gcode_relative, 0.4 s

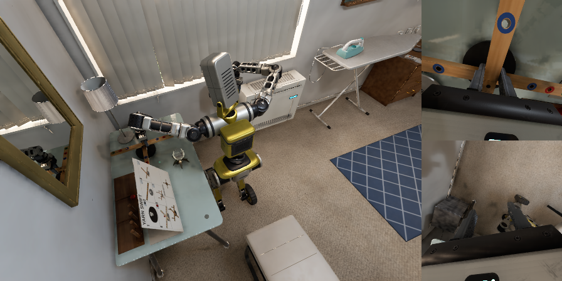R 460 -283 951, 0 0 -100, -79 -62 0, 64. L 372 499 834, 0 0 -100, -100 8 0, 27. Base. Camera -714 399 1947, 61 -22 -76, -42 -90 -7

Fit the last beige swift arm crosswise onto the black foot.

T2 G91 G1 X0.0 Y-0.3 Z-2.4 A0.2 B-0.1 C-0.2 S0.0
